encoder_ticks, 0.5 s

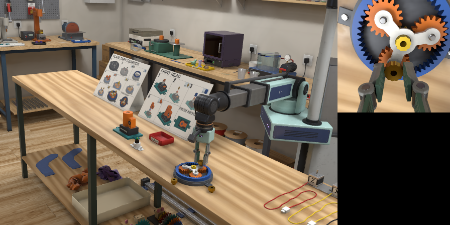R joints -53 93 124 123 0 -93 168, 473 564 64, 0 0 -100, 91 -42 0, 24. Torso joints 613. Base. Camera 504 1917 707, 8 -94 -32, -99 -10 5
1444,3108,124,123,2048,987,3962,24,613,0,0,2048

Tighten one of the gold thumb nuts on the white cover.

1444,3108,123,123,2048,988,3759,39,613,0,0,2048
